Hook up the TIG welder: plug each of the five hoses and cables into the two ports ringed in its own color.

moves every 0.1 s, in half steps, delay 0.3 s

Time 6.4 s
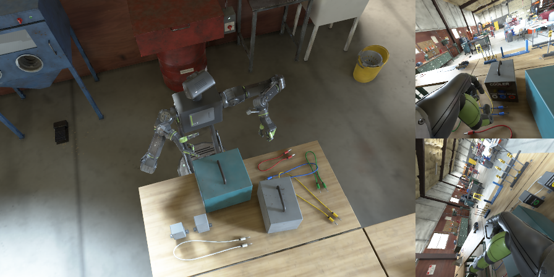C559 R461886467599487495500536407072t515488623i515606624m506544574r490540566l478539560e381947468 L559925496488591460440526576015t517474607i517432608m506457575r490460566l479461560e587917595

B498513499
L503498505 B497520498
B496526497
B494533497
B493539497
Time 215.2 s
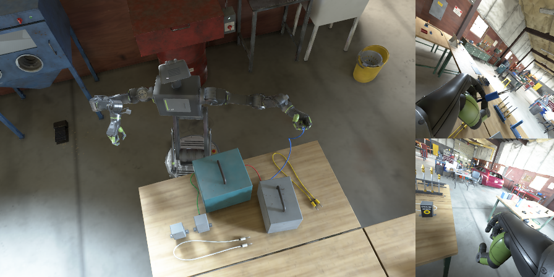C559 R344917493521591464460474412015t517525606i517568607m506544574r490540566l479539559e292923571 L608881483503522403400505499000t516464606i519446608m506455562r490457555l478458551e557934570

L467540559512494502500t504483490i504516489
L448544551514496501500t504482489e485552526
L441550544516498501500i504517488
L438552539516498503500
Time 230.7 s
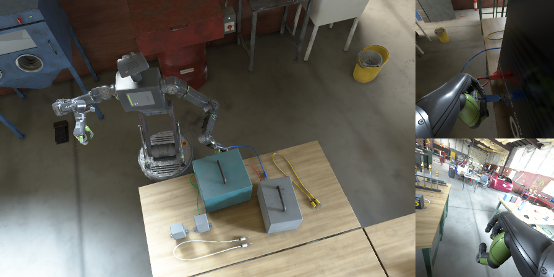C559 R294917497527591467474474407015t517525606i517568607m506544574r490540566l479539559e231923565 L495997500507584447413479456000t514462605i519445609m506455562r490457555l478458551e477966588

hold
L503496496
L500496500
hold
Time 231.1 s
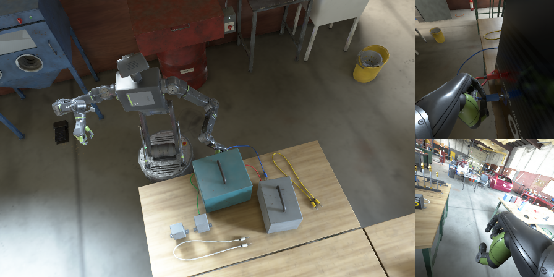C559 R294917497527591467474474407015t517525606i517568607m506544574r490540566l479539559e231923565 L495997499505584446412479458000t514462605i519445609m506455562r490457555l478458551e478966589

L501496496
L502496490
L503496484
L504494478
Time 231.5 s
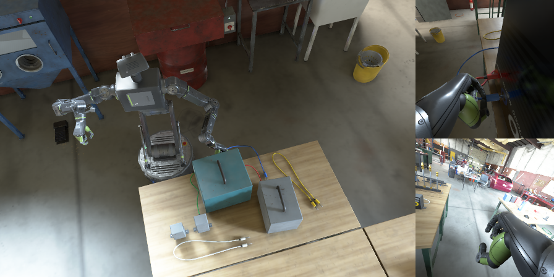C559 R294917497526591468474474407015t517525606i517568607m506544574r490540566l479539559e231923565 L495997499505584446412479458000t514462605i519445609m506455562r490457555l478458551e478966590

L505494474
L505494471
L506494467
L509494465
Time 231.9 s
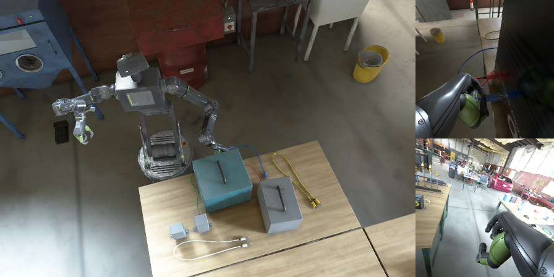C559 R294917498527591467474474407015t517525606i517568607m506544574r490540566l479539559e231923565 L495997499505584446412479458000t514462605i519445609m506455562r490457555l478458551e477966588

L508494467
L502494476
L502492476
hold
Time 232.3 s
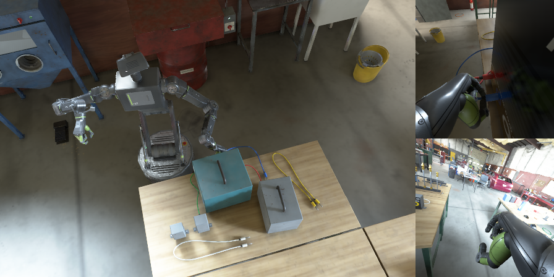C559 R294917497527591467474474407015t517525606i517568607m506544574r490540566l479539559e231923565 L496997496506584446412479458000t513461604i518445609m506455562r490457555l478458551e476967585

L504494478
hold
hold
hold
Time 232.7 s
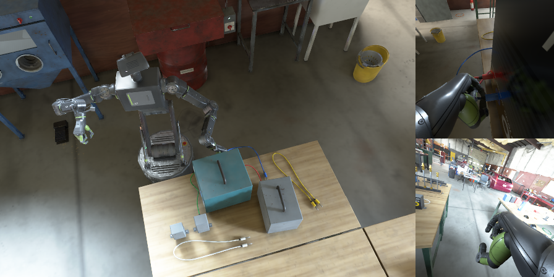C559 R294917498527591467474474407015t517525606i517568607m506544574r490540566l479539559e231923565 L496997496506584446412479457000t513461604i518444609m506455562r490457555l478458551e476967585

hold
L506494477
L509496475
L511496474
L511496476
L509496485
L507496497
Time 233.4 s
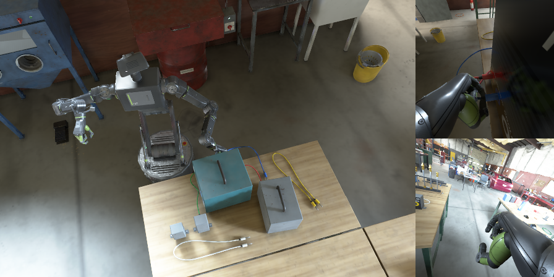C559 R294917498527591467474474407015t517525606i517568607m506544574r490540566l479539559e231923565 L496997496506584446412479457000t513461604i518444609m506455562r490457555l478458551e476967585

L504498503
L503498507
hold
L504496501
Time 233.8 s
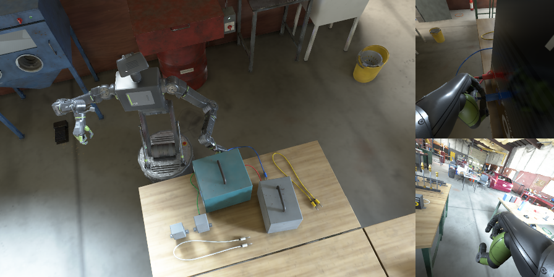C559 R294917497527591467474474407015t517525606i517568607m506544574r490540566l479539559e231923565 L496997496506584445412479458000t514461604i518445609m506455562r490457555l478458551e476967586

hold
hold
hold
hold
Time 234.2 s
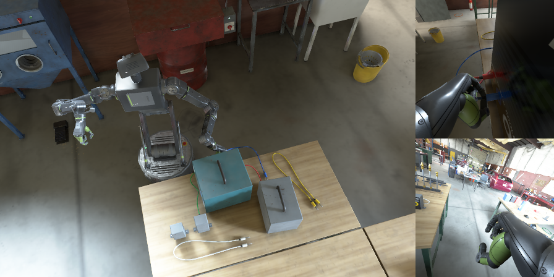C559 R294917497527591468474474407015t517525606i517568607m506544574r490540566l479539559e231923566 L495997496505584445411479459000t515461605i519445609m506455562r490457555l478458551e477967587

Lt505486492i504517488m500500501r500500501l501501501
Lt503496497i501505494m500501505r500503503
Lt502508502i499492498m500502507r500503506l501502504
Lt502511501i499487499m500501509r500502509l501502505
Lt502512502i498487500r500500508
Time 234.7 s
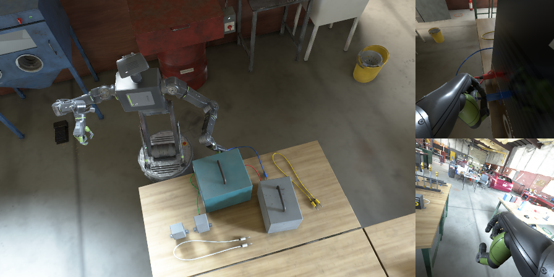C559 R294917497527591468474474407015t517525606i517568607m506544574r490540566l479539559e231923565 L496997496505584445411479459000t515462605i519445609m506455563r490457556l478458551e477967587

Lt503511502m500500505r500500506
Lt501504501i499495500r500499504l500500502
Lt500499500i499496500m500500502
Ll500500502
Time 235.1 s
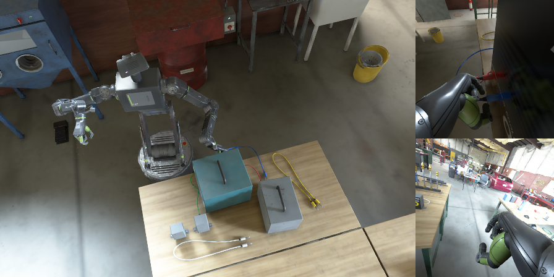C559 R294917497526591468474474407015t517525606i517568607m506544574r490540566l479539559e231923565 L496996496505583445411478459013t517474606i517434607m506456572r490460565l479461556e477966587

L504500503l500500502
Li500497501
hold
Lr500500499
hold
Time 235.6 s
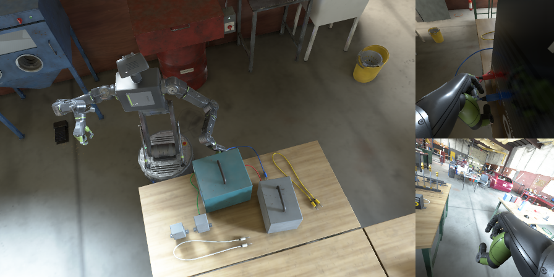C559 R294917497527591468474474407015t517525606i517568607m506544574r490540566l479539559e231923566 L496996496505583445411478459015t517474607i517431607m506457574r490459568l479461559e477966587

L503488507500504500500i500499500e511488506
L503470515502510498500r500501499e521478516
L498448524505518495500e528468524
L487432528505526493500i500502500e532460526
L477426524505532493500e530456524
L468432518508534491500e527458519
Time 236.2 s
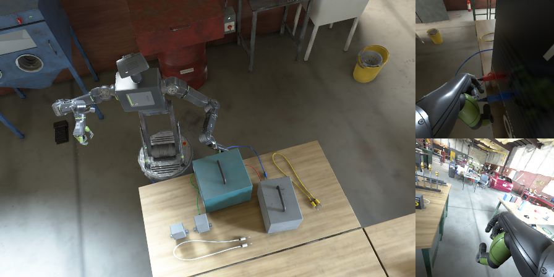C559 R294917496527591468474474407015t517525606i517568607m506544574r490540566l479539559e231923565 L496994497504584445410479462016t517474607i517430608m506457575r490459567l479461559e479964589

L465440514506534491500e522460512
L464444509504532491500e520464512
L462448507504532491500
L462448507504534491500
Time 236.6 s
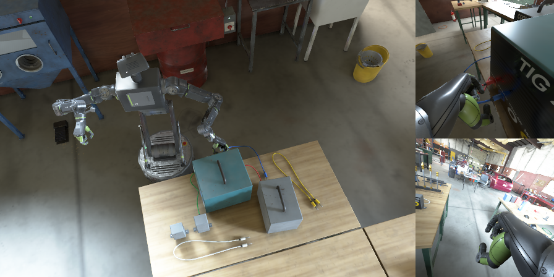C559 R295917497526591468474474407015t517525606i517568607m506544574r490540566l479539559e231923565 L491979502498586449403486482015t517474607i517432608m506457575r490460567l479461559e485955594

L460450507504534491500
L460450507504534491500
L460450507502534490500
L458450506500534490500
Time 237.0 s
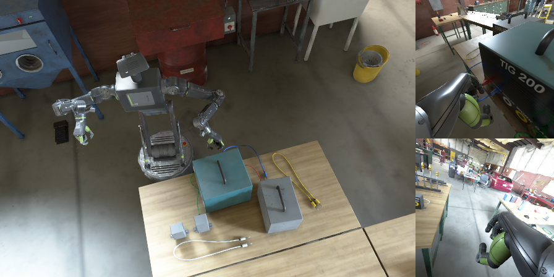C559 R294917497526591468474474407015t517525606i517568607m506544574r490540566l479539559e231923565 L483968504492588454400494506015t517474607i517432608m506457575r490460567l479461559e489948596

L458450506500532490500
L460450507500532490500
L460450507498534489500e509468504
L458452508498534489500e507470503
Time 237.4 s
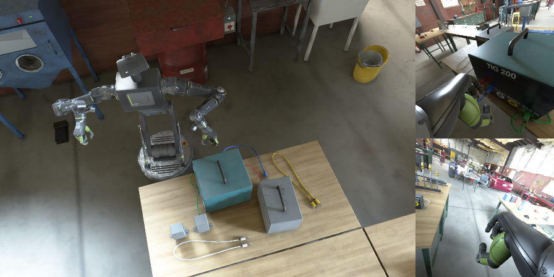C559 R294917497526591468474474407015t517525606i517568607m506544574r490540566l479539559e231923565 L473958505488590458405502531015t517474607i517432608m506457575r490460567l479461559e492942596

L460450509498534489500
L460448507498534491500
L458452506496534491500
L458452506496532491500
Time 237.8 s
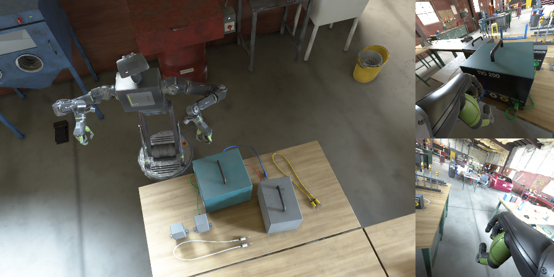C559 R294917497526591468474474407015t517525606i517568607m506544574r490540566l479539559e231923565 L464948507486591461416509553015t517474607i517432608m506457575r490460567l479461559e493935596

L458450506496534491500
L460450507494534491500
L462454507493530493500
L468460506495526493500
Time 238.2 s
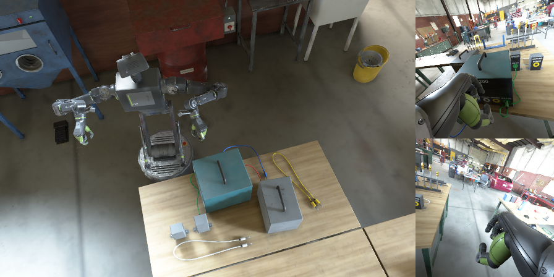C559 R294917497526591468474474407015t517525606i517568607m506544574r490540566l479539559e231923566 L455937508483591463433517572015t517474607i517432608m506457575r490460567l479461559e495929596

L475468505495522495500
L479476504496516497500
L487484502498510500500e502474511
L496492501498504500500e499488506
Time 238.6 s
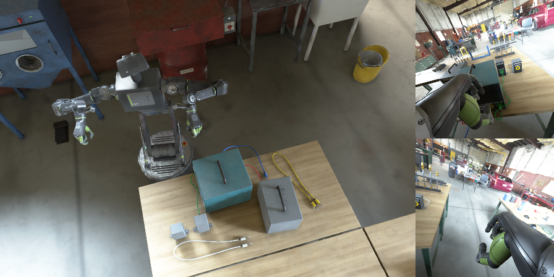C559 R294917497526591468474474407015t517525606i517568607m506544574r490540566l479539559e231923566 L447928509481591464452523585015t517474607i517432608m506457575r490460567l479461559e496922597

Le500502500
hold
hold
B500501500
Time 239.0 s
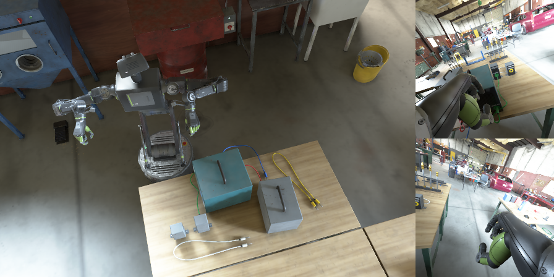C559 R294917497526591468474474407015t517525606i517568607m506544574r490540566l479539559e231923565 L444925510479591464460526588015t517474607i517432608m506457575r490460567l479461559e496918598

B501503501
B502507502
B504512504
B505516505
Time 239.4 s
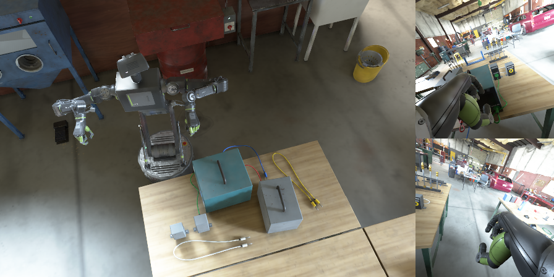C559 R294917497526591468474474407015t517525606i517568607m506544574r490540566l479539559e232924565 L444925510479591464460526588015t517474607i517432608m506457575r490460567l479461559e496918598

B506520506
B507524507
B508528508
B509531510
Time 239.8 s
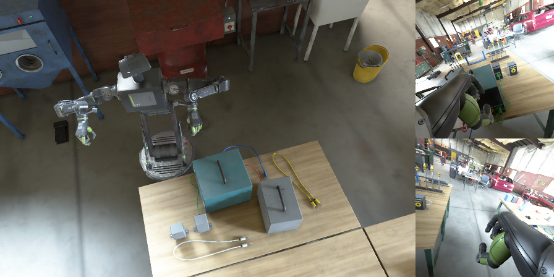C559 R300917495527591468475474407015t517525606i517568607m506544574r490540566l479539559e237924562 L450924510480591463459526587015t517474607i517432608m506457575r490460567l479461559e501919598

B510534511
B511538512
B512541512
B513545513
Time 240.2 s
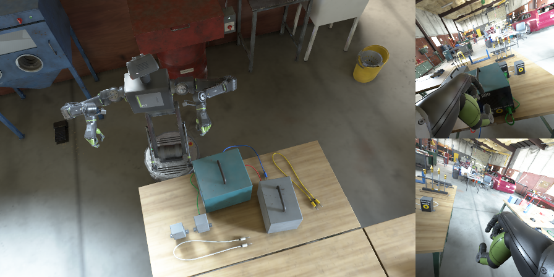C559 R315917491528591468477474406015t517525606i517568607m506544574r490540566l479539559e250924557 L464924509481591463456526586015t517474607i517432608m506457575r490460567l479461559e513918599

B513548515
B514550516
B515553516
B516556517
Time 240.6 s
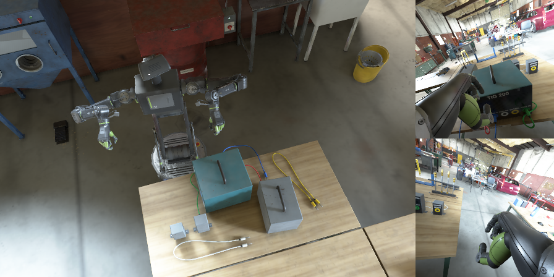C559 R337918486529591470481474405015t517525606i517568607m506544574r490540566l479539559e270924550 L485924510482591462453526584015t517474607i517432608m506457575r490460567l479461559e531918602

B517558518
B517560518
B517562519
B518565520
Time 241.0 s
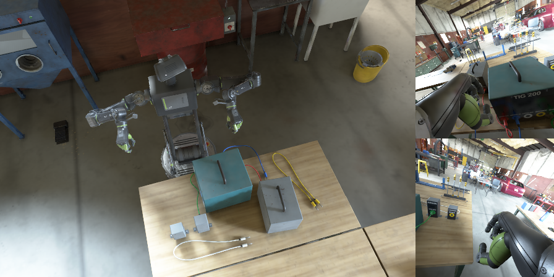C559 R366917481530591471486474404015t517525606i517568607m506544574r490540566l479539559e296924541 L513924512484591461449526582015t517474607i517432608m506457575r490460567l479461559e554918606

B519566520
B519567520
B519568521
B519568521
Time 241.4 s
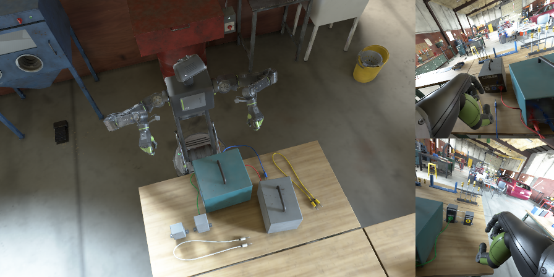C559 R401917476532591473491474404015t517525606i517568607m506544574r490540566l479539559e327924532 L546925516486591460444526579015t517474607i517432608m506457575r490460567l479461559e581918612

B519569521
B519570521
B520570521
B520570521
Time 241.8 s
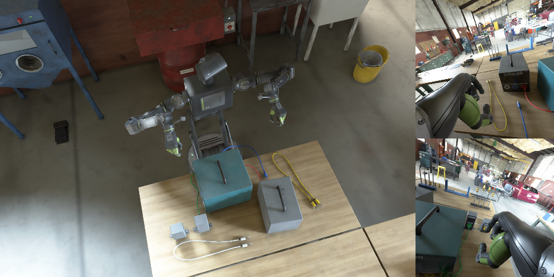C559 R439917473534591475497474403015t517525606i517568607m506544574r490540566l479539559e362924525 L582925522489591460440526575015t517474607i517432608m506457575r490460567l479461559e610918620

B520570522
B519569521
B519568521
B519567520
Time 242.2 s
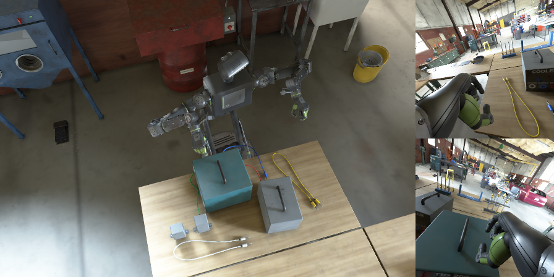C559 R478917473535591477503474403015t517525606i517568607m506544574r490540566l479539559e398924520 L618925531491591459435526571015t517474607i517432608m506457575r490460567l479461559e640918631

L495496503 B519566520
B518565520
B517563519
B517561519
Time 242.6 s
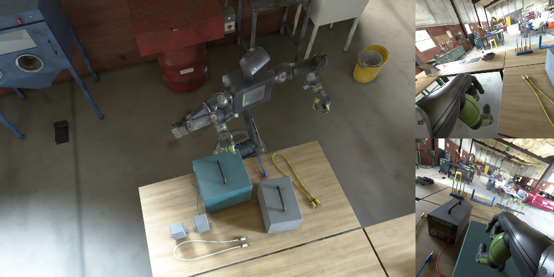C559 R517917476536591479510474404015t517525606i517568607m506544574r490540566l479539559e434923517 L652925542494591458430526567015t517474607i517432608m506457575r490460567l479461559e668918643

B517559518
B516556517
B515554516
B514551516
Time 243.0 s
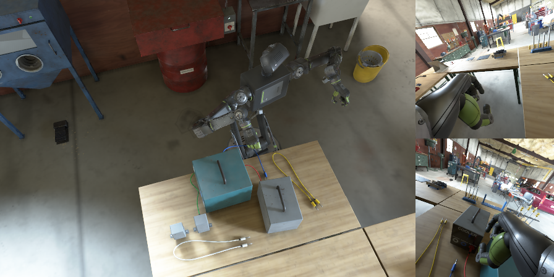C559 R553917480537591482515474405015t517525606i517568607m506544574r490540566l479539559e467923516 L684925554496591458427526563015t517474607i517432608m506457575r490460567l479461559e693918656

B514549515
B513546514
B512542513
B512539512
